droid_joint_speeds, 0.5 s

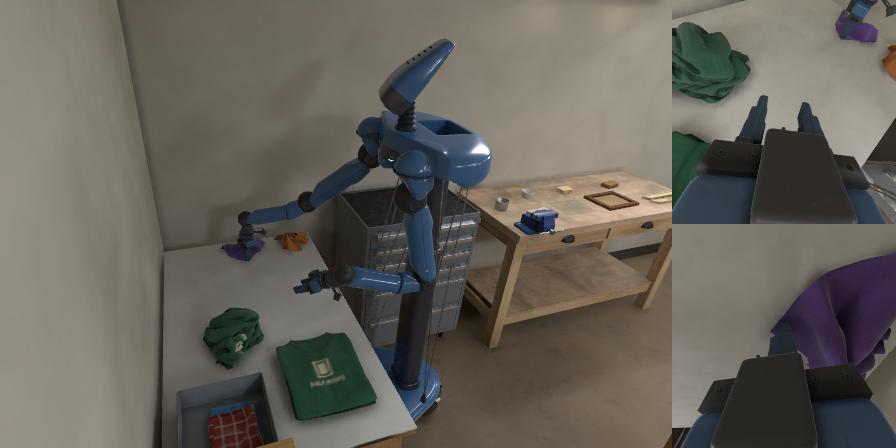R joints 20 42 33 -2 -74 -42, 620 -421 14, 2 -5 -100, 38 -92 5, 0. L joints -3 -21 127 37 -61 -44, 436 76 170, 62 -57 -54, -68 -74 0, 45. Torso joints 749. Base. Camera 666 1447 1206, -23 -85 -48, -97 24 3

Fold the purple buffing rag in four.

[0.01, 0.04, -0.07, 0.00, 0.03, -0.01, 0.96, 0.00, 0.00, 0.00, 0.00, 0.00, 0.00, 0.52, 0.000, 0.000, 0.000, 0.000]
